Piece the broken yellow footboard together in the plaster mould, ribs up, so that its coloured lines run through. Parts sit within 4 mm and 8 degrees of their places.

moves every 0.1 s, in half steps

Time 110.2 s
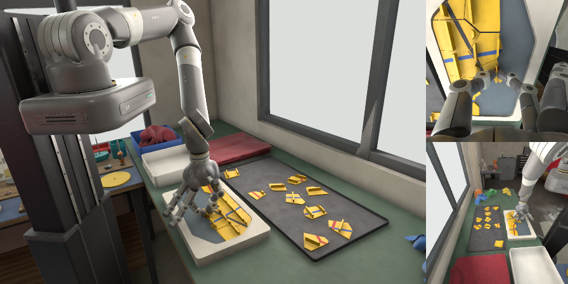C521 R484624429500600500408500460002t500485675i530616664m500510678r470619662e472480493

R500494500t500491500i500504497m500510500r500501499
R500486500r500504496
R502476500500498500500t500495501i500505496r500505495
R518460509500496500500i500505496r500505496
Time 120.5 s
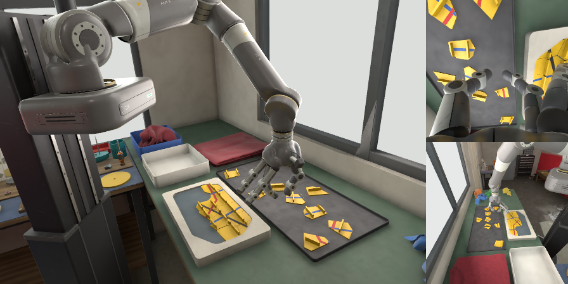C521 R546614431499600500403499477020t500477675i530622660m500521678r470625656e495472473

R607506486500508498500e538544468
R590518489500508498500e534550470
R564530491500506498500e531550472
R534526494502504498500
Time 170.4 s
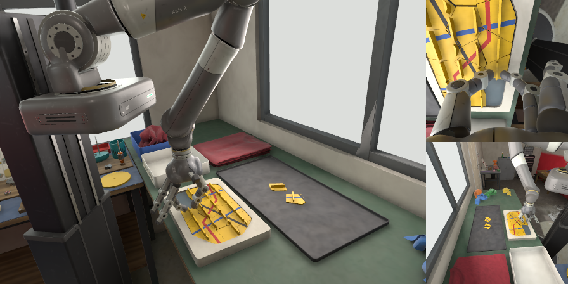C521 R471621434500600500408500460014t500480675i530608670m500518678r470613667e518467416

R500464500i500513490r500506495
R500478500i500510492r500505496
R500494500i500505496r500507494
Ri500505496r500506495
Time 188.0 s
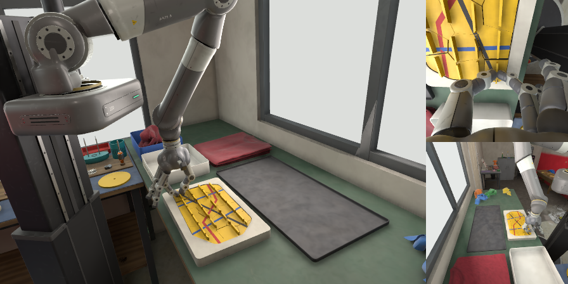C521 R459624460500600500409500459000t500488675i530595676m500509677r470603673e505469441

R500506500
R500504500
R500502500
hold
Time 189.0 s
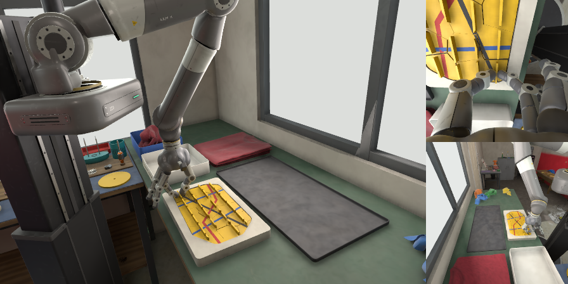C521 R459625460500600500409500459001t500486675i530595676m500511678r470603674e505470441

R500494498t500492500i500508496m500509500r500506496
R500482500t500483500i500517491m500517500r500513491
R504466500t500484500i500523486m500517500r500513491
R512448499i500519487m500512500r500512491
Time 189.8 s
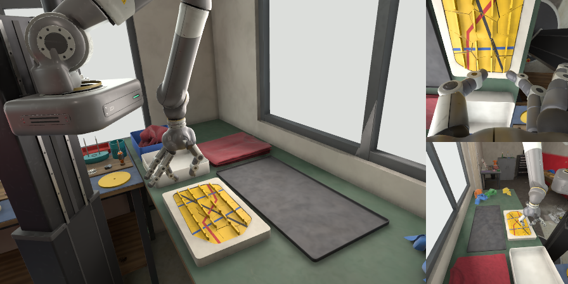C521 R468604459500600500409500459039t500468675i530621660m500530678r470623658e493441439

R542458502i500505496r500501499
R538468500i500505496
R536468498
R534470502i500501499e447462531
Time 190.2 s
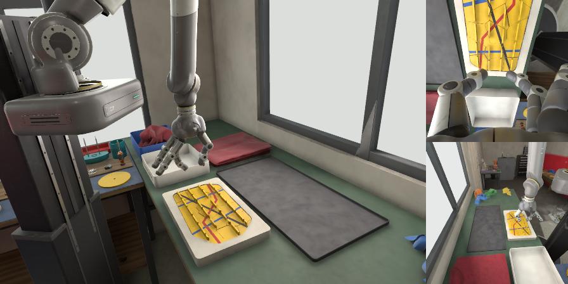C521 R476595459500600500409500459039t500468675i530625657m500530678r470624657e479429445

R528476505500500498500e491480480
R526482501
R526484497
R522484499
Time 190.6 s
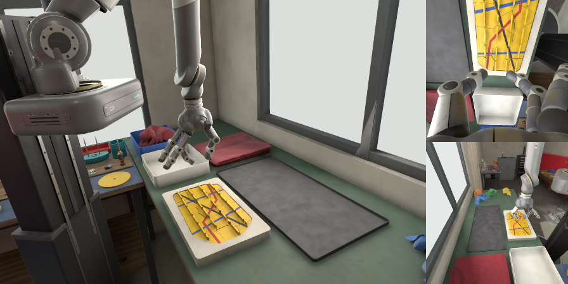C521 R482591460500600500409500459039t500468675i530623658m500530678r470624657e480425438

R514486501e508496468
R508494500e501498488
Re500500498
hold
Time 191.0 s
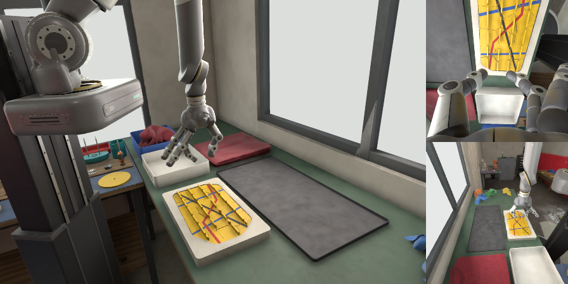C521 R484589460500600500409500459039t500468675i530623658m500530678r470624657e481425434

hold
hold
hold
hold
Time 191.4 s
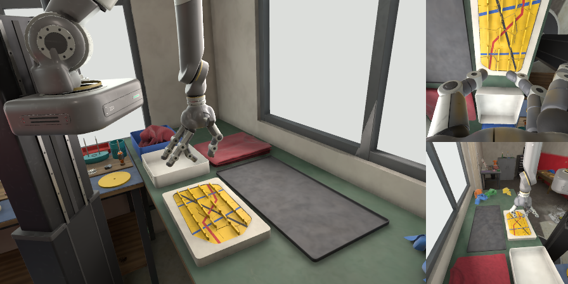C521 R484589460500600500409500459039t500468675i530623658m500530678r470624657e481425434

hold
hold
hold
hold
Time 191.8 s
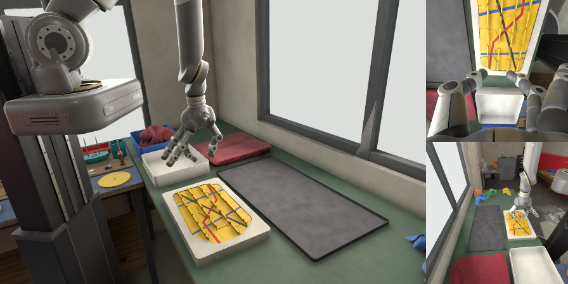C521 R484589460500600500409500459039t500468675i530623658m500530678r470624657e481425434

done
